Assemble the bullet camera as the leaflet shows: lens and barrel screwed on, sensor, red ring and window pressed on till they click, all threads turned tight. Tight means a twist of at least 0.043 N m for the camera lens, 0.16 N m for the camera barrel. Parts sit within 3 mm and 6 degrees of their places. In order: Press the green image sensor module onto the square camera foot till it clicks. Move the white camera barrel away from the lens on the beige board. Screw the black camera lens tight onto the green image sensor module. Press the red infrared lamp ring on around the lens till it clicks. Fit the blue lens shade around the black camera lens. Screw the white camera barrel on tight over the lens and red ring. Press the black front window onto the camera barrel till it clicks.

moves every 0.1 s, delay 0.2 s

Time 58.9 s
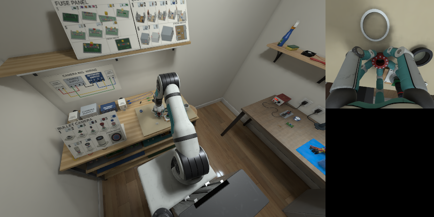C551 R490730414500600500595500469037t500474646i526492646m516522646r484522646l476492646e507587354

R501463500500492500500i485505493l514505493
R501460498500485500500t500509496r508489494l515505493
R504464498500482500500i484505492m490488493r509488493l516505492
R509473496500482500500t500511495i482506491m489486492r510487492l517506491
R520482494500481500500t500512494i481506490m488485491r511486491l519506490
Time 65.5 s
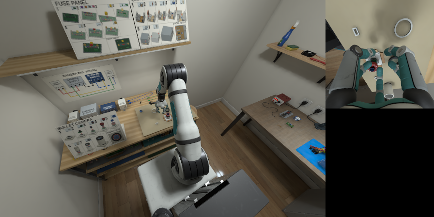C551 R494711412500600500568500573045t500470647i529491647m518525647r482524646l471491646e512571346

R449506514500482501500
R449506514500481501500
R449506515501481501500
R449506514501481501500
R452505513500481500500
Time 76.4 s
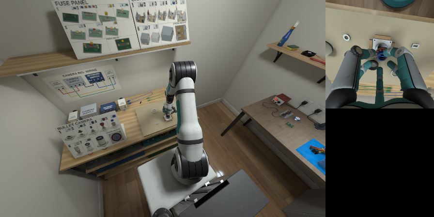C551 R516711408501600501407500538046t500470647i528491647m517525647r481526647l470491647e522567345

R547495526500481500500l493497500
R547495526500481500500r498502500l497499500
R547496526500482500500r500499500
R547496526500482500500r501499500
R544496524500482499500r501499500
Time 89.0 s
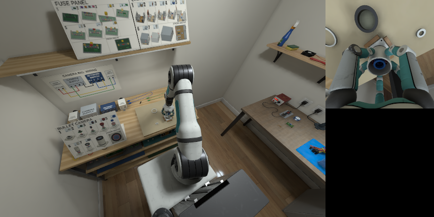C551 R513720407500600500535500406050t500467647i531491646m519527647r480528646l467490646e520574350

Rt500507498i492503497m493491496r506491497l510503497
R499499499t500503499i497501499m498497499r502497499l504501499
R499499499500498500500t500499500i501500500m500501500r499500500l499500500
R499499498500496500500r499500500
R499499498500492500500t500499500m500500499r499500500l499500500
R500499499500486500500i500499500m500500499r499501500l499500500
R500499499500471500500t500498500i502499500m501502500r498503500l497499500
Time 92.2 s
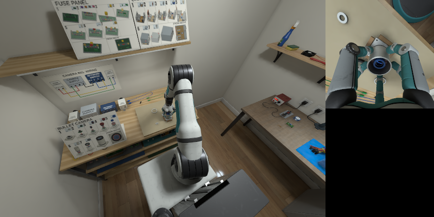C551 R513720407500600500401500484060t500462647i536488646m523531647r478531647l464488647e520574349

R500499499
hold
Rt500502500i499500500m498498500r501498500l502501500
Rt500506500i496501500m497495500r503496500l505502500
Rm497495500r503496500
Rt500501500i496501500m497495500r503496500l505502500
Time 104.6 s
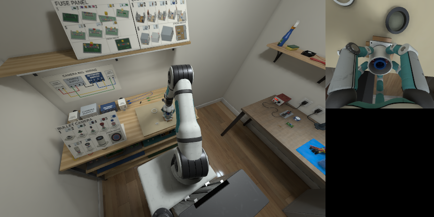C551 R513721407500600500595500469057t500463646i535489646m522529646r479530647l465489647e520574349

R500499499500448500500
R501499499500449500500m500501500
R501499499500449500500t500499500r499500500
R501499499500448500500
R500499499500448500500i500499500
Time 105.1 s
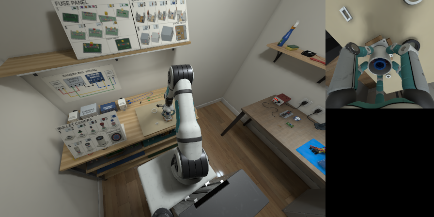C551 R513721407500600500574500567059t500463646i536489646m522530647r478531647l464488647e520574349

R500499499500448500500
R500500499500448500500
R501500499500448500500
R501499500500449500500
R501499500500449500500
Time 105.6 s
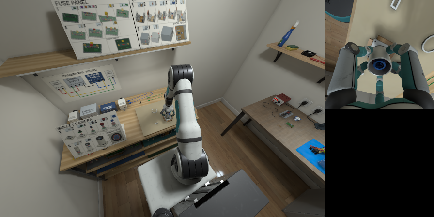C551 R513721407500600500497500600060t500462646i536488646m522530647r478531647l464488647e520574349

R500499499500448500500
R500499499500448500500
R500499499500448500500
R501499499500448500500
R501499499500448500500
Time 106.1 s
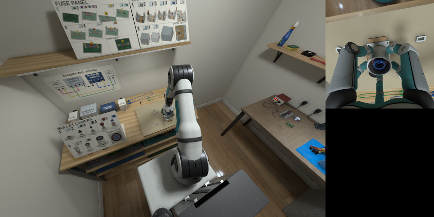C551 R513721407500600500412500548060t500462646i536488646m522530647r478531647l464488647e520574350

R501499499500449500500
R500499499500452500500
R500499499501469500500
hold
hold
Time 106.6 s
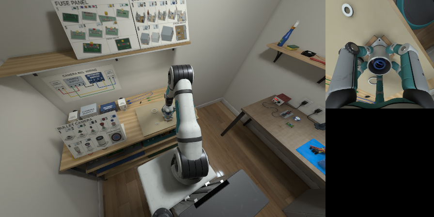C551 R513721407500600500405500467060t500462646i536488646m522530647r478531647l464488647e520574350

hold
R501500499500500500500t500503500i497501500m498497500r502497500l504501500
Rt500504500i496502500m497496500r503496500l505502500
Rt500504500i496502500m497496500r503496500l505502500
Rt500504500i496502500m497496500r503496500l501500500
R500499499t500501500i497501499m498497499r502497499l504501499
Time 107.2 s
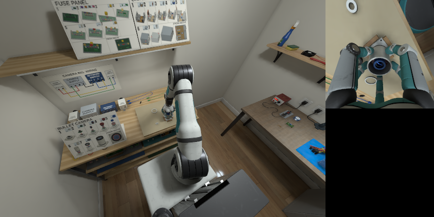C551 R513721407500600500406500466054t500465646i533489647m520528647r479528647l467489647e520574350

Rt500504498i493502497m495493497r505493497l509503497
Rt500508497i489504496m493490495r508490495l514504495
Ri488504495m492490495r508490495l514504494
R500499499500512500500t500508497r507490495
R501499499500533500500
R501500499500547500500
R500500499500552500500
R500499499500553500500
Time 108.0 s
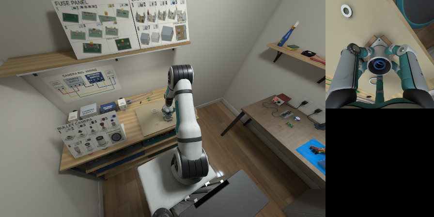C551 R513721407500600500400500496051t500466646i532489646m519527646r481527646l468490647e520574350

R500499499500554500500
R500499499500554500500
R501499499500553500500
R501499499500553500500
R500499499500553500500
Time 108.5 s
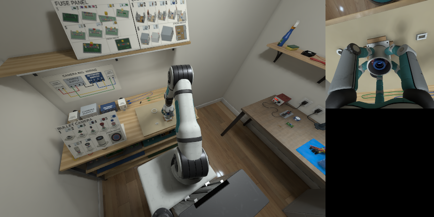C551 R513721407500600500441500581051t500466646i532489646m519527646r480527646l468489647e519574350

R500499499500553500500
R500499498500553500500
R500500498500554500500
R500500499500554500500
R500499499500553500500
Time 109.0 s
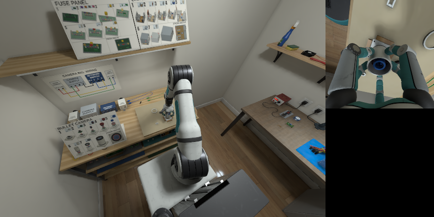C551 R513721407500600500524500597051t500466646i532489646m519527646r480527646l468490646e519574350

R500499498501553500500
R500499498501553500500
R500499499500553500500
R500499499500553501500
R500499499500553500500
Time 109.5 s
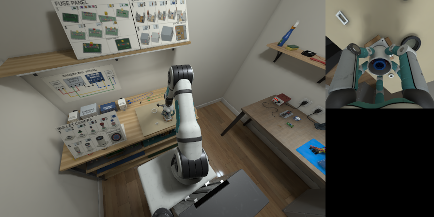C551 R513721407500600500594500534051t500466646i532490646m519527646r480527646l468490646e519574350

R500499499500554500500
R500499499500554500500
R500499499500553500500
R500500499500553500500i489506496m490491495r504488496l513501496
R500499499500542500500i490509496m488493495r502487496l513499496
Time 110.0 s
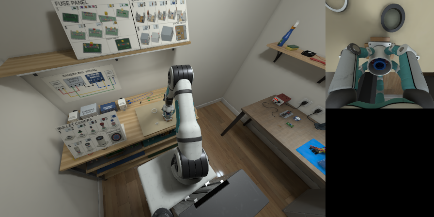C551 R513721407500600500581500441051t500466646i531488646m521526646r482528646l468491646e520574350

R500499499500522500500i491512496m486494495r500487496l513496496
Ri492514496m485496495r498485496l514492496
Ri493516496m484497496r497484496l515490496
hold
Rt500504499i495505498m493496498r501494498l507499498
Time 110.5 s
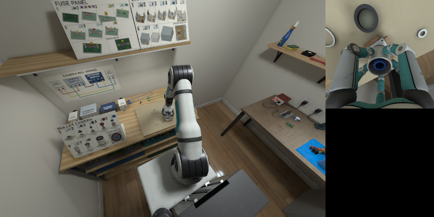C551 R513721407500600500537500407050t500466646i530484646m523524646r484528646l467496646e519574350

R500498498t500499500i499497500m502498500r502501500l499506500
Ri499497500r502502500l498506500
R500498499500502500500t500499500i499497500m502499500r501502500l498503500
Ri499498499m501500499l498502499
Rt500499499i499498499m501501499r500502499
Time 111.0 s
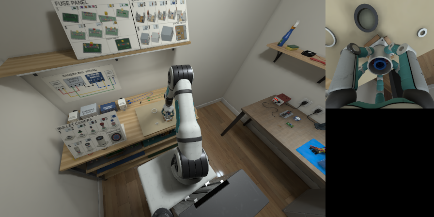C551 R513721407500600500537500407053t500465646i533485647m523526647r482528646l467493647e520574350

R500490499501496500500t500495500i504498499m503504500r497504500l495499500
R500478499501489500500t500491500i509499499m504509500r493507500l492495500
R501473501500484500500t500493500i510501500m502508500l493494500
R501478503500482500500t500496500i506503500r495504500l496494500
R500485507500482500500i502503501
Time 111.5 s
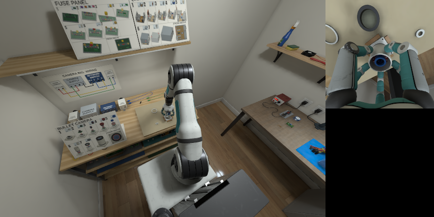C551 R513715407500600501545500411066t500458646i538483646m527531646r478534646l461491646e520569346

R499490510500482500500m500502501
R499492513499482500500
R499494516500482500500
R500496518500482500500m499500500
R499498519500482500500
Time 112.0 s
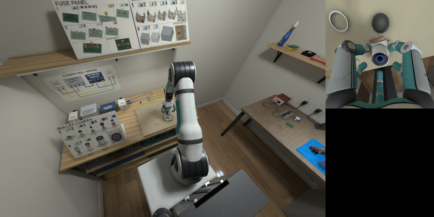C551 R512709411500600500570500428073t500456646i542486647m527536647r475536646l458487646e520568346

R499499521500483500500
R499500521500483500500
R499501520500482501500
R499501518500482501500
R499501516501484500500
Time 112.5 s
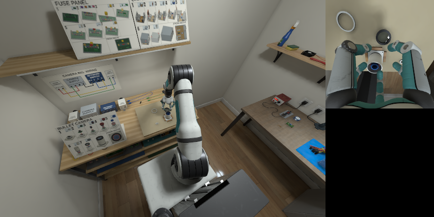C551 R511708422500600500589499454073t500456646i542486647m526536647r475536646l458487646e520574350

R500501514501487500500
R500501509500491500500
hold
hold
hold
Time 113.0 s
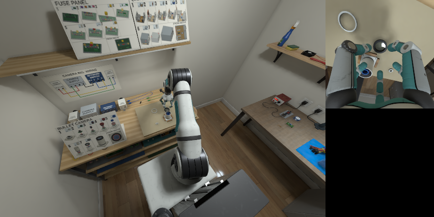C551 R511710430500600499598500479073t500456646i542486647m526536647r475536646l458487646e520581353

hold
hold
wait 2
R500509499
R500520499
R500530499
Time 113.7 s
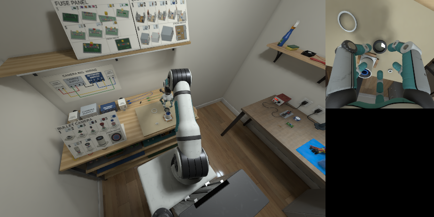C551 R511710431500600500598500480073t500456646i542486647m526536647r475536646l458487646e520581353

R500533500
R501533499
R501529499
R500522499
R500515499
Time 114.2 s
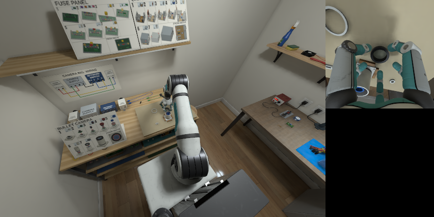C551 R511728430500600499598500480073t500456646i542486647m526536647r475536646l458487646e519593359

R500507499
hold
hold
hold
Rt500502501i497502500m498497500r501498501l503500501
Rt500504501i495502500m497495500r502496501l504501501
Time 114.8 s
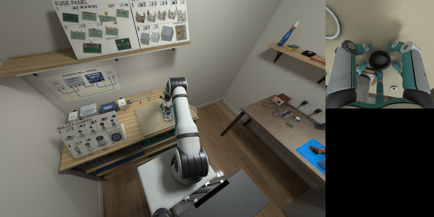C551 R511732431500600500598500480073t500456646i542486647m526536647r475536646l458487646e519597360

Rt500504500i495502500m497495500r502496500l504501500
Rt500505500i495501500m497495500r503495500l505502500
Rt500506500i495502500m496495500r503495500l505502500
Ri495502500m496496500r503496500l505502500
Rt500505500i495502500m496495500r503496500l505502500
Rt500505500i495501500m496495500r503496500l505502500
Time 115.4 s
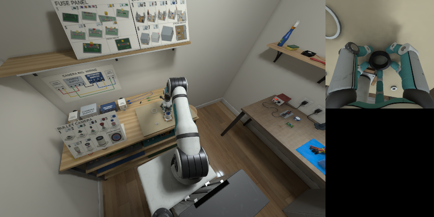C551 R511732431500600500598500480059t500462647i535489647m522530647r478531647l464488647e519596360

Rt500501500i499500500m500499500r503496500l501500500
Rt500504498i495502498m496495497r503496498l506502498
Rt500509496i488504495m492489494r507490495l513504495
Rt500514494i481506491m488483491r511485491l519506491
R501493499r511485492l520506492
R501482499l519506492
R500470499
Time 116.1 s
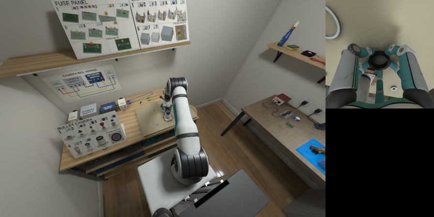C551 R511732431500600500598500480050t500466646i531490646m519526646r481527646l468490647e519597360

R500462499l519505492
R500461499
R501465499
R501472495
R501478489
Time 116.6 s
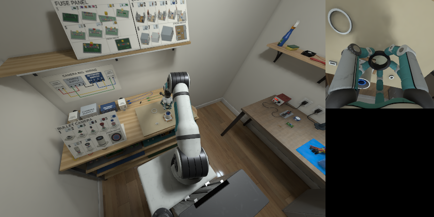C551 R511716430500600500598500480049t500467646i531490646m519526646r481527646l468490646e519583355

R502485478500499500500
R503491468
R503496463
R503499462
R503501466
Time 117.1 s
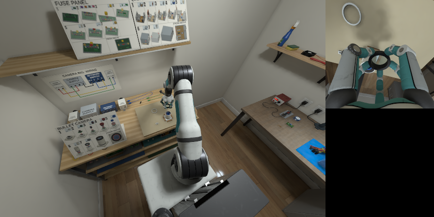C551 R512707420500600500598500481049t500467646i531490646m519526646r481527646l468490646e520571348

R502501474
R501500484
R501500492
hold
hold
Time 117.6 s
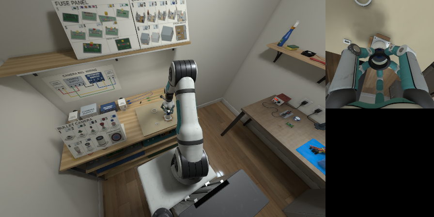C551 R513708407500600500598500481049t500467646i531490646m519526646r481527646l468490646e520565344

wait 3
Rt500513495m488485492r509485493l519504492
hold
hold
R501505500t500517492i477508489m485480488r513481489l525507488
R502511500500500501500t500518492i476508488m484479488r514480489l526507487
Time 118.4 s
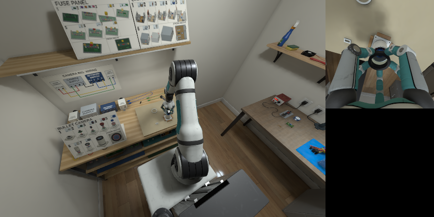C551 R513708407500600500598500481049t500467646i531490646m519526646r480526646l468489647e520565344

R502511500r515480488
R501508500t500518492m485479488
R500505499
R500504499
R501504499
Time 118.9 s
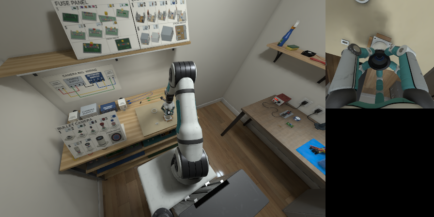C551 R513712407499600500598501481049t500467646i530491646m518526646r480526646l468489646e521568346

R501505499
R501505499
R500506499
R500508499
R500509499
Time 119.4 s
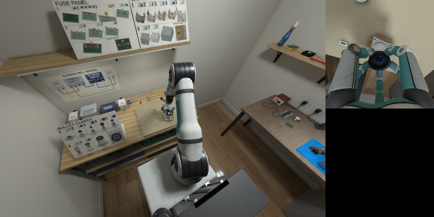C551 R513714408499600500598501481049t500467646i530491646m518526646r480526646l468490646e520570347

Ri476507488m485478487l525508488
hold
R501505499
R501501499
R500498499
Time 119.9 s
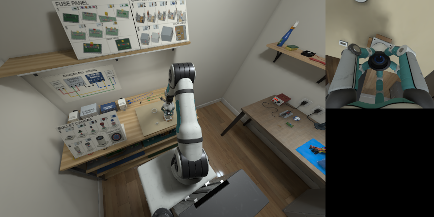C551 R513715408499600500598501481049t500467646i530491646m518526646r480526646l468490646e520570348

R500496499
R501495499
R501494498
R501495498500500500500
R500497499
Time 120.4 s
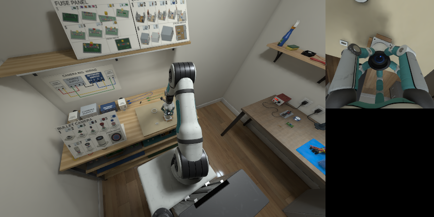C551 R513713407499600500598501481049t500467646i530490646m518526646r481526646l468490646e521569346

hold
hold
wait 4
R501501499t500509497i487504495m492489495r508489495l514504495
R501503499t500501500i499500500m500499500r500499500l501500500
Rt500499500i501500500m500501500r500501500l499500500
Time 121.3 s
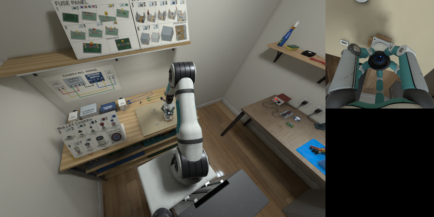C551 R513713407499600500598501481049t500467646i530490646m518526646r481526646l468490646e520569346

hold
R500499499t500500499i500500499m500500499r500500499l500500499
R500496499t500499499i500500499m500500499r500500499l500500499
R500487499t500495500i504498500m503504500r497503500l496499500
R501476498501500500500t500491500i510497500m507509500r494508500l491497500
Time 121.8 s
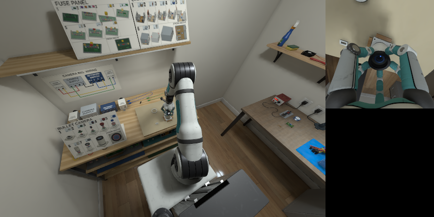C551 R513714407499600500598501481054t500465646i533489646m520528646r479528646l466489646e520570347

R501465496504500500500t500489500i512496500m508511500r493510500l489496500
R501459492508500501500t500489500i512496500m508510500r493510500l489496500
R502456482512500502500t500491500i510497500m506508500r494508500l491497500
R504458472514500502500
R504464467513500501500
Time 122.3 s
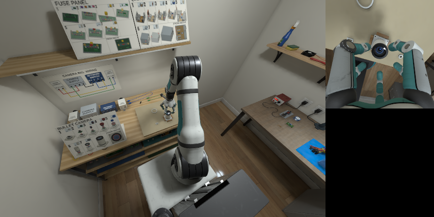C551 R513698405498600508598503481081t500451646i545485646m529539646r472539646l454485646e521559338

R504471468510500501500
R503479475507500501500
R502486483505500501500
R501493491
R501497497
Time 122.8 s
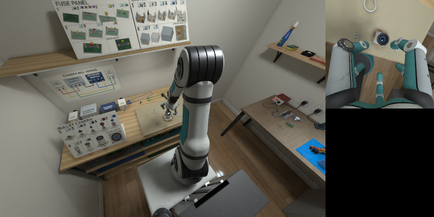C551 R515682392496596528598509482089t500447646i550484646m531543646r469542646l450484646e524542315

hold
hold
hold
hold
hold
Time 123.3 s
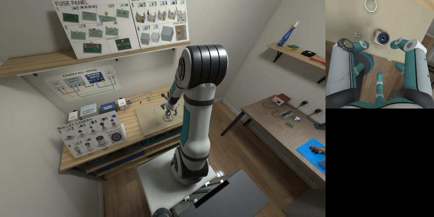C551 R515681390496596529598510483089t500447646i550484646m531543646r469542646l450484646e524540311

hold
hold
hold
hold
hold
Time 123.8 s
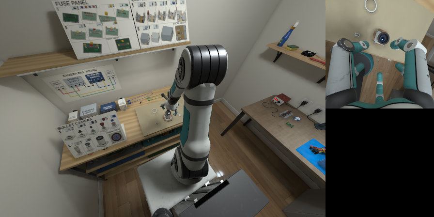C551 R515681390496596528598510483089t500447646i550484646m531543646r469542646l450484646e524540311

hold
hold
hold
hold
hold
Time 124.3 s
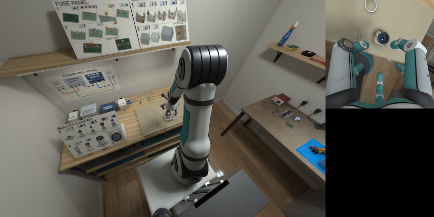C551 R515681390496596528598510483089t500447646i550484646m531543646r469542646l450484646e524540311

done
